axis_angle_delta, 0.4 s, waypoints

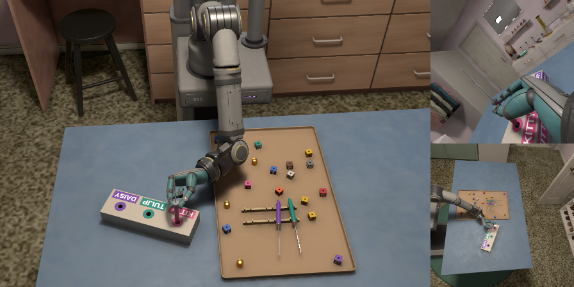R 649 -117 943, 98 -22 -2, -22 -98 -2, 0, tips 13 30 104, 13 48 106, 6 38 53. Base. Camera 1356 -87 1852, -70 6 -71, 8 100 0

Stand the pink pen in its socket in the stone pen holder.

position: 0.0 0.0 -2.4; rotation: 0.77 0.64 0.05 0.6; gripper: 0.0; thumb: 0.1 1.3 -0.4; index: 0.2 -1.2 -0.5; middle: 0.0 0.0 0.0
base: 0.0 0.0 0.0
